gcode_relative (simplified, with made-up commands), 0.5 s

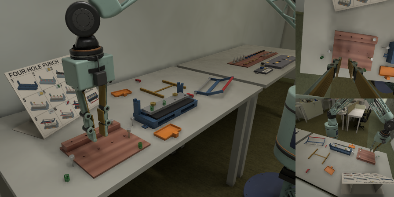R 866 -460 106, -3 1 -100, -100 1 3, 29. Base. Camera 1210 102 486, -66 -65 -39, -70 71 0

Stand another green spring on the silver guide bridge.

G91 G1 X111.2 Y14.5 Z-26.6 A-0.1 B-0.4 C0.5 S29.0
